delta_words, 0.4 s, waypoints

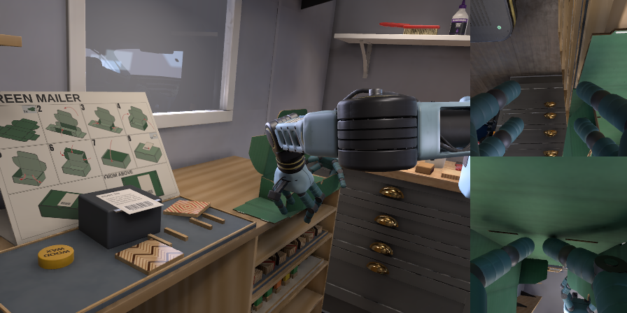R 277 311 1118, -56 59 -59, 78 13 -61, 6, tips 19 -19 131, 19 3 130, -19 91 116, -19 -93 114. L 178 305 836, 30 87 39, -78 -1 62, 46, tips 18 31 131, 19 -31 131, -19 -31 131, -19 31 131. Base. Camera 1226, 2 22 97, 100 -8 0

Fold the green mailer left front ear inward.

R left 1 down 12 away 1 tipaway 0 open 14t500500500i500515504m500495502r500497497 L left 1 up 2 away 47 ccw 2 open 1t500500500i500499500m500500500r500500500 B500500500
